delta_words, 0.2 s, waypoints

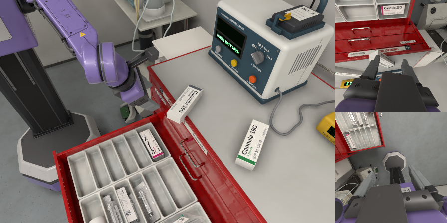R -518 250 438, 0 100 0, -89 0 -46, 94. L -58 468 455, 39 84 37, -31 -26 91, 62. Camera 1436, -1 76 65, 100 2 0

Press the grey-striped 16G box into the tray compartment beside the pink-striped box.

R right 0 L left 4 down 20 near 6 tipaway 31 cw 25 tipright 9
